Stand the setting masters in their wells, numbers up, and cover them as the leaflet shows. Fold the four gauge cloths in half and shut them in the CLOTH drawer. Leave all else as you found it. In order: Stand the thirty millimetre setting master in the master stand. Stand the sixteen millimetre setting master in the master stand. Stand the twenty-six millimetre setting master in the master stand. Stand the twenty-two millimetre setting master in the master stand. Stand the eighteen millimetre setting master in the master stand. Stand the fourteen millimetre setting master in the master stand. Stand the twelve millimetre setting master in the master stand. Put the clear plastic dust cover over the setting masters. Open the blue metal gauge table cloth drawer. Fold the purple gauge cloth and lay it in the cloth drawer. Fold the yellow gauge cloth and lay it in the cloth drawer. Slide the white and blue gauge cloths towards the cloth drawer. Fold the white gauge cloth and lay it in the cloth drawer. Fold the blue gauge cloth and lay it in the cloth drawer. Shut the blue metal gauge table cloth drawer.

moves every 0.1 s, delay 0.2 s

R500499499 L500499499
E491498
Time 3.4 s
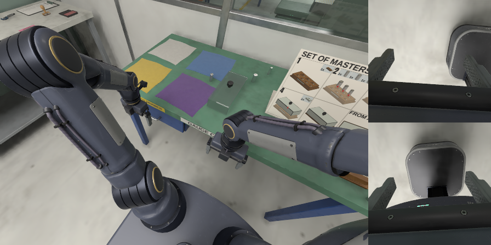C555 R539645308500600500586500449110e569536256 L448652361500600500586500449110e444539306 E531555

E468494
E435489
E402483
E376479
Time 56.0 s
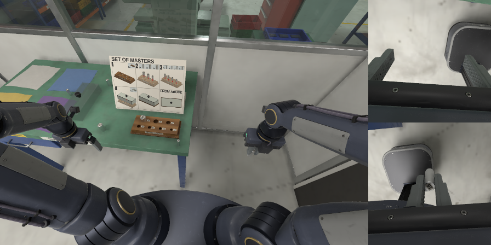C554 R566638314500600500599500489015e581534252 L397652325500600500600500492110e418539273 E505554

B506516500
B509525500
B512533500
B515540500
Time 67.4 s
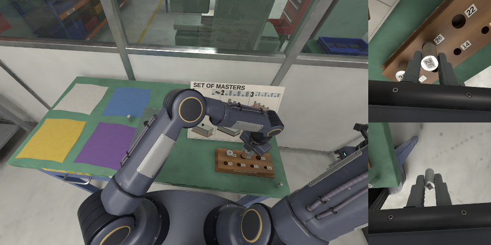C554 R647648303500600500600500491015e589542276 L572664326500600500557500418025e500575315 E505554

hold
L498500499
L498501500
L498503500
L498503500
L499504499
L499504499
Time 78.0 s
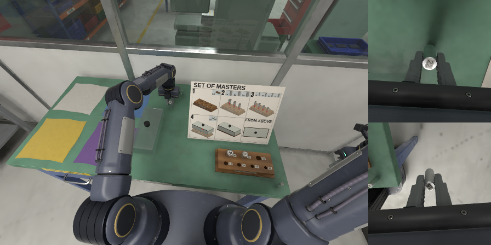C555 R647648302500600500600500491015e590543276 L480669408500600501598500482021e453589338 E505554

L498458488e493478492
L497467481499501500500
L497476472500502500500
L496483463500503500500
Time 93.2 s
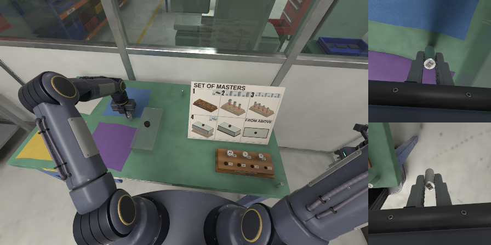C554 R647648302500600500600500491015e590543276 L424669383500600501600500500017e418567319 E505554

L503454495e499482483
L506459492
L512467486499502500500
L519474481499504500500
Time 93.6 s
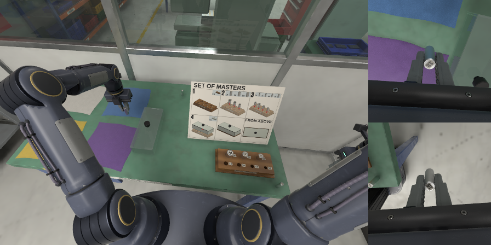C554 R647648302500600500600500491015e590543276 L426650381500600501600500499017e418558311 E505554

L524484476500506500500
L530491471500507500500
L533496468500507500500
L536498466500508500500
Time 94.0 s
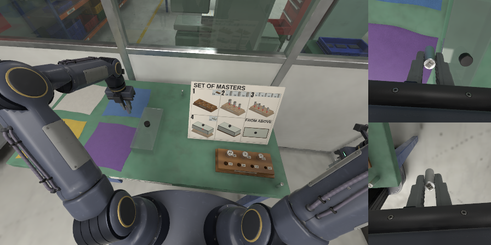C554 R647648303500600500600500491015e590543276 L435645372500600500600500491017e421550303 E505554

L536499466500508499500
L536499465500508499500
L535499466499507500500
L536499466499507500500
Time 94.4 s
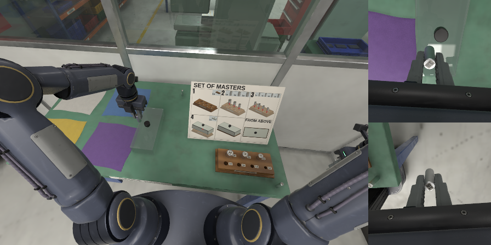C554 R647648303500600500600500491015e590543277 L453644355500600501598500478017e424544296 E505554

L536499466500508500500
L536499466500508500500
L536499466500508499500
L537499467500508499500
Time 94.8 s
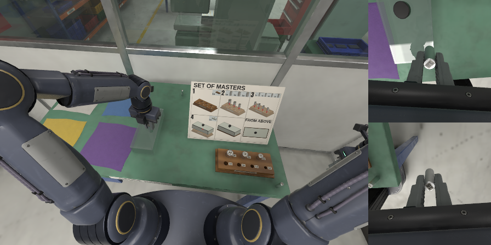C554 R647648303500600500600500491015e590543277 L469644341500600500594500467017e428541292 E505554

L538500470500508500500
L539501474499507500500
L541502479499506499500e516503516
L543503482500506499500e520505520
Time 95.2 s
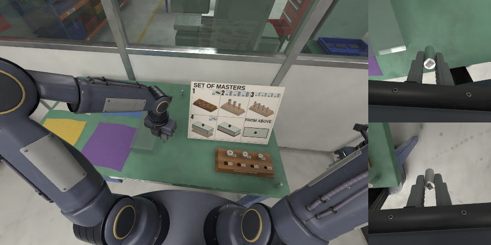C554 R647648303500600500600500491015e590543277 L486645329500600500590500457017e433540293 E505554

L546503486500506500500
L547503489500506500500
L547504490500506500500
L547504490501506499500
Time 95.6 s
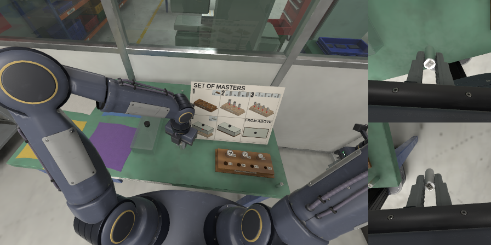C554 R647649303500600500600500491015e590543277 L504646324499600500586500450017e444542302 E505554

L547503490501506499500
L546503490500506499500
L547504490500506499500
L547505490500506500500
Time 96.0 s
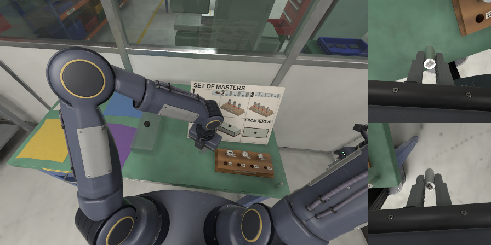C554 R647649303500600500600500491015e590543277 L524648321500600500582501442017e460546308 E505554

L542509491501505500500
L537514493501504499500e534519508
L527522496500503499500
L517528498
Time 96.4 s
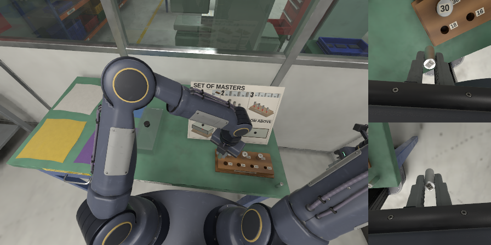C554 R647649303500600500600500491015e589543277 L544653317499600501577501436017e477553311 E505554

L509527500
L505520500
L501509499
L499502499
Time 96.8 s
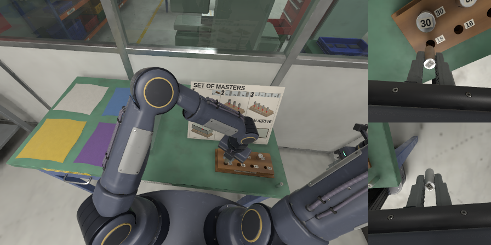C554 R647648303500600500600500491015e589543276 L549664317500600501576501435017e485560314 E505554

L499499499
hold
L499500499
L499501499
L499503500
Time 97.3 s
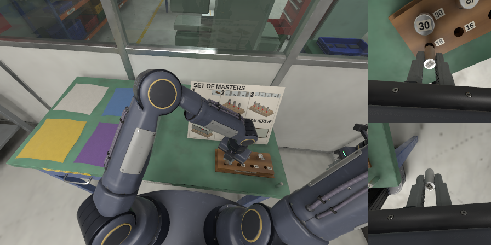C554 R647648303500600500600500491015e589543276 L550665317500600501576500435017e486560314 E505554

L499504500
L499504500
L499504499
L499504499
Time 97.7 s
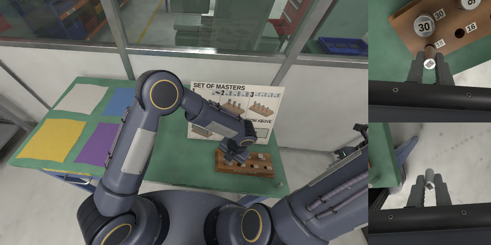C554 R647648303500600500600500491015e589543276 L550667317500600501576500435017e486561315 E505554

L499505499
L499505499
L499505499
L499505500
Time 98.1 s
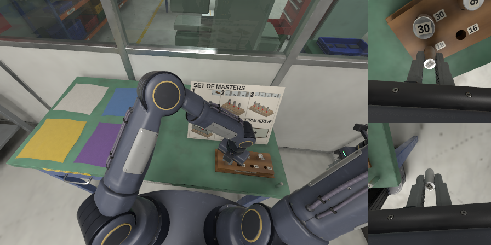C554 R647648303500600500600500491015e589543276 L550669317500600501576500435017e487562315 E505554

L499505500
L499504499
L499504499
L499504499
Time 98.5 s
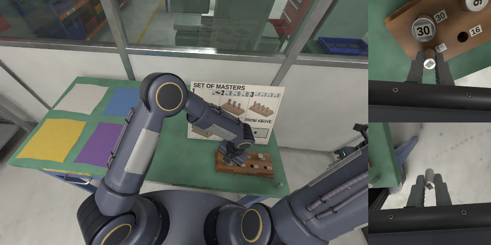C554 R647648303500600500600500491015e589543276 L550672317500600501576500435017e489563315 E505554

L499503499
L499502499
L499502499
L499503499
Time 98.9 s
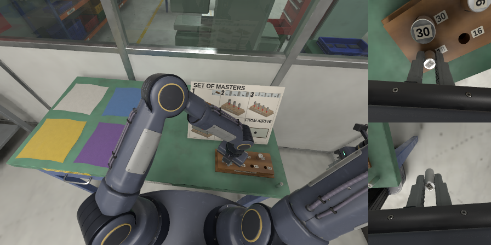C554 R647648303500600500600500491015e589543277 L550673318500600501576501435017e489564316 E505554

L499499499
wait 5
L499499499500500500515
hold
hold
hold
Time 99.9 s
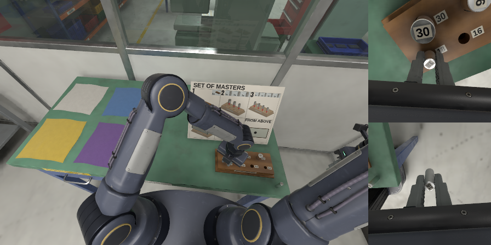C554 R647648303500600500600500491015e589543276 L550673317500600501576501435025e489564315 E505554

hold
hold
R493499500 L499488499
R487499501 L498475499
R482498501500501500500 L497464500500499500500
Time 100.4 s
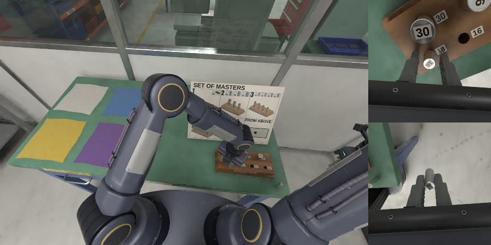C554 R646648303500600500600500491015e589542276 L550671317500600501576501435032e488563315 E505554

R478498502 L494459501
R476499503 L486464502500498499500
R476499503500501500500 L476473504501497499500
R476499503 L465484508502495499500
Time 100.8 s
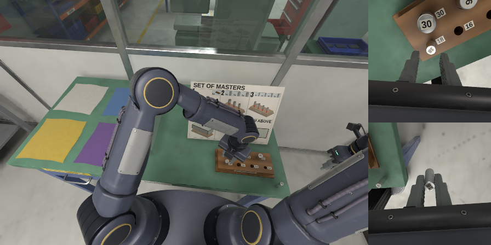C554 R638648304500600500600500490015e585540273 L548657318500600501577500436032e480555312 E505554

R476499503 L457492510502494499500
R476499503500501500500 L453496511502494499500e461486495
R476499503 L452497511503494498500e461488493
R476499503 L451498512503494498500
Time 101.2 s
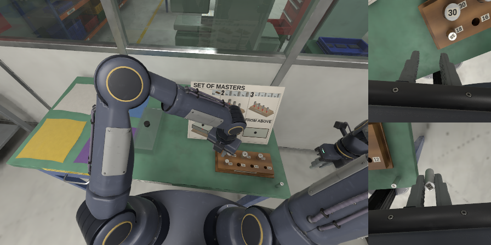C554 R627649306500600500599500489015e583537269 L530651322502600504582500443032e465548309 E505554

R476499503500501500500 L451498511503494499500
R476499502 L452497511503494499500
R476499502 L452497511502494499500
R476499503501501500500 L451497511502494499500
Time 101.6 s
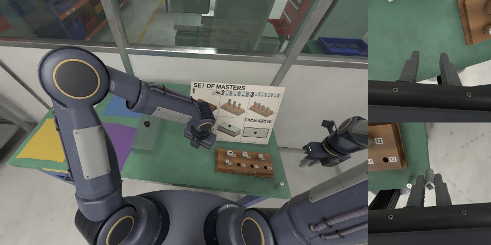C554 R619649307500600500599500488015e580536265 L512650327504600508586501450032e449542303 E505554

R476499504 L450498512503494499500
R476499503 L452498512503494499500
R476500503 L453497513503494499500
R476500503500501500500 L459498517503494498500
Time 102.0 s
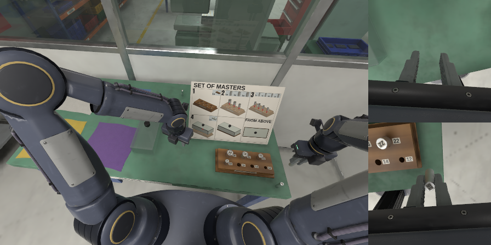C554 R608649309500600500599500487015e579535261 L488649333505599513591500459032e436539293 E505554

R477499502 L467499523503494498500
R477499503500501500500 L478500531505497498500
R477500503 L487501538508500498500
R476500503500501500500 L495502545509501497500
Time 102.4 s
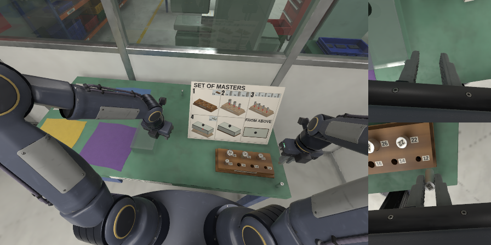C554 R598649311500600500599500486015e579534260 L474649343508598518594499465032e429539290 E505554

R477499502 L501503548508501497500
R477499502e493498502 L504503550508501497500
R477499503500501500500e492498504 L505503550509501497500
R476499503 L504503551509502497500
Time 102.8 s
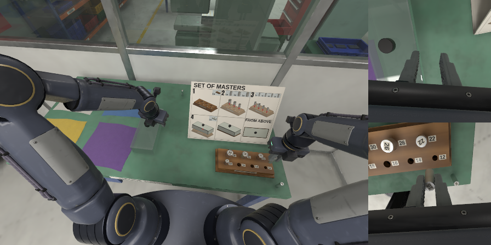C554 R588649312500600500599500485015e577533259 L474650364512595529593499464032e430544299 E505554

R477500502 L505502550509502497500e500519526
R477500502500501501500 L507502549509501496500
R477501503 L508504548508501496500
R480503502 L512506547507501497500
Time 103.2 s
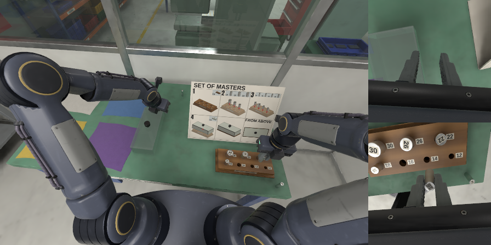C554 R579649313501600500599499484015e574533261 L475652383517590540592500462032e430552310 E505554

R482506502500500500500 L516508546506500498500
R485510501 L520509544505500499500
R487513501 L523511543504500499500
R490516500 L525512542503500498500
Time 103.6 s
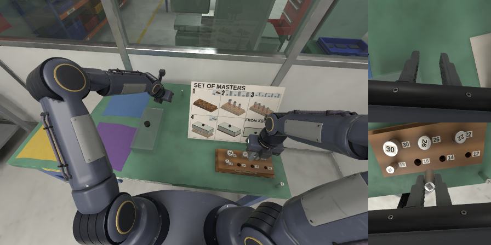C554 R570652315500600500598500483015e570533266 L481655406520586548592500461032e435562322 E505554

R493519500 L525512540503500498500
R494519499 L523511538503500499500
R495517499 L521510533503500499500
R496513499 L518508525
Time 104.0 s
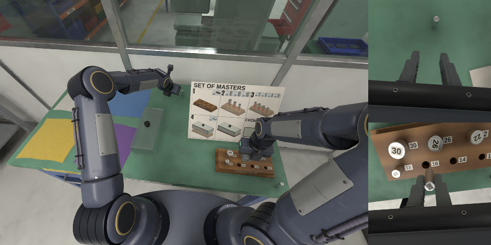C554 R567659315500600500598500483015e565534275 L490660422522584550592500461032e443577333 E505554

R498509499 L513505517502500499500
R499504499 L506502508
L502499502
hold
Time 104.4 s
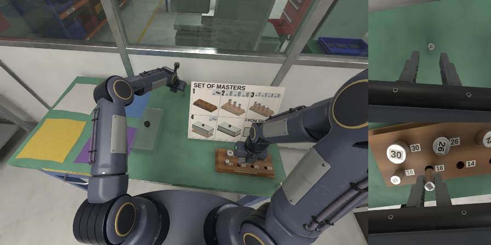C555 R565665315500600500598500483015e564536280 L496664432523582553592500461032e448586337 E505554

hold
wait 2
R499499499 L501499499
R499499500
hold
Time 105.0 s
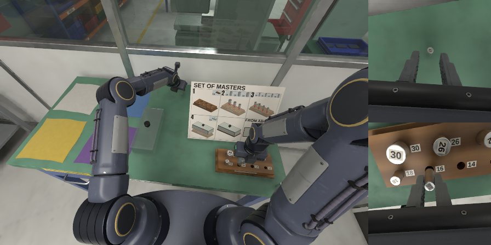C554 R565665315500600500598500483015e564536280 L496664433523582553592500461032e449586337 E505554

hold
hold
R500500498
R500502497
R499504497
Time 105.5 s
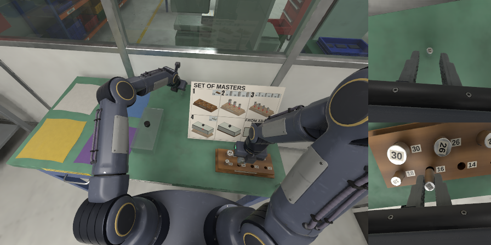C554 R565665315500600500598500483015e564536280 L496664433523582553592500461032e449586337 E505554

R499504499
R500504499
R500504499
R500505499
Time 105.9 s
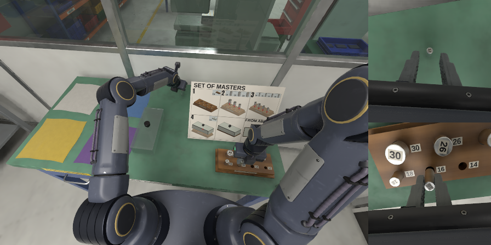C554 R565667315500600500598500483015e563537282 L496664433523582553592500461032e449586337 E505554

R500505499
R500505499
R500505499
R500505499 L500499499
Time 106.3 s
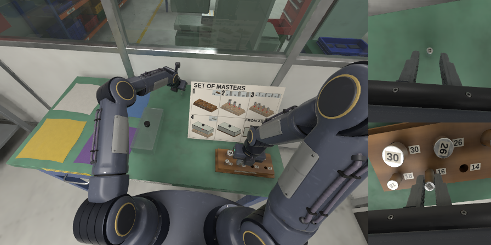C554 R565670315500600500599500483015e563538285 L496664433523582553592500461032e449586337 E505554

R499505499
R499504499
R500504499
R500503499
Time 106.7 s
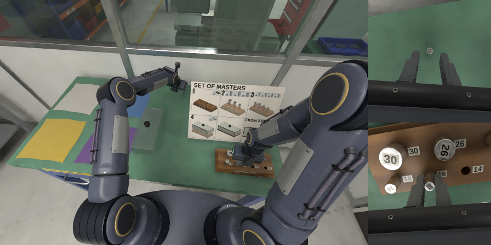C554 R565672315500600500598500483015e563540288 L496664433523582553592500461032e449586337 E505554

R500502499
R500502499
R500503499
R500499499
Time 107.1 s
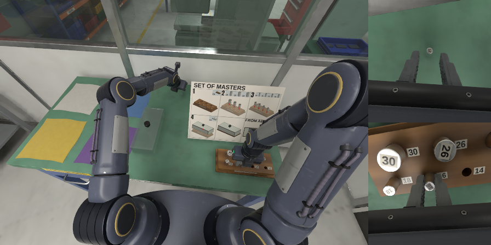C554 R565673315500600500598500483015e563540290 L496664433523582553592500461032e449586337 E505554

hold
hold
hold
hold
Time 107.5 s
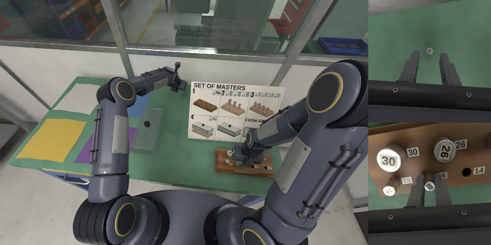C554 R565673315500600500598500483015e563540289 L496664433523582553592500461032e449586337 E505554

hold
R500500499500500499519
hold
hold
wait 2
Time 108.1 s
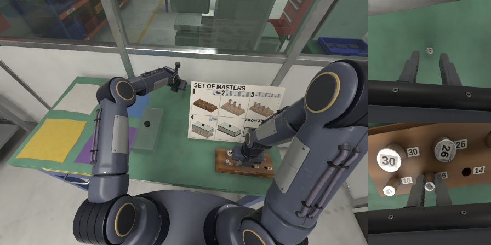C554 R565673315501600500598499483023e562540289 L496664433523582553592500461032e449586337 E505554

R499499499
hold
hold
R500490499
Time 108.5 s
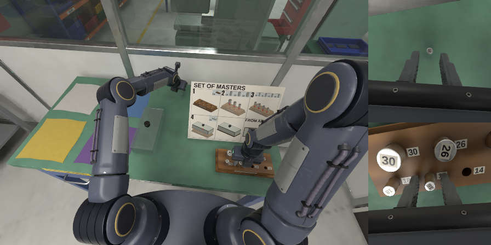C554 R565673315501600500598499483034e562540289 L496664433523582553592500461032e449586337 E505554

R500480499500501501500
R502473498
R505470497
R512475493
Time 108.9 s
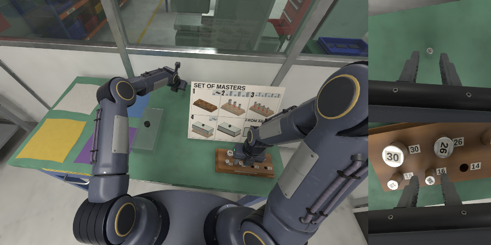C554 R565666315500600500598500482034e564536281 L496664433523582553592500461032e449586337 E505554

R519483488500501500500
R527492483500502500500
R532498481500503500500
R534500480500503500500
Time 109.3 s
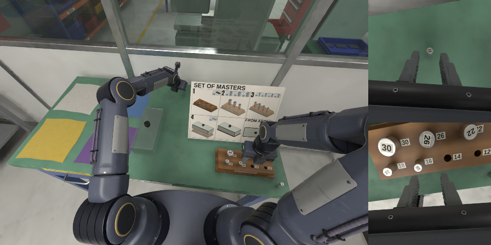C554 R575658309500600500598500480034e571533268 L496664433523582553592500461032e449586337 E505554

R534500480500502500500
R534499480500502499500
R535499480500503499500
R534500480
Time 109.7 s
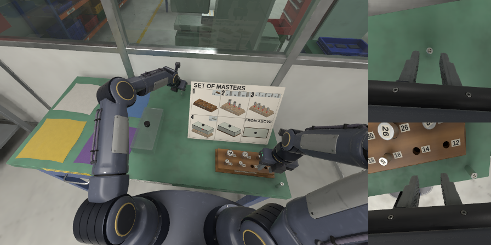C554 R590658301500600500597501476034e577534260 L496664433523582553592500461032e449586337 E505554

R532502481500502500500
R525508486
R519515490500501499500
R512517493
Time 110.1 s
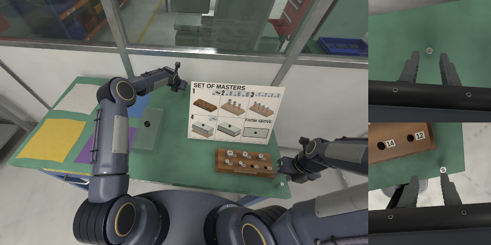C554 R602661295499600500597501474034e580535259 L496664433523582553592500461032e449586338 E505554

R507514495
R503508496
hold
hold
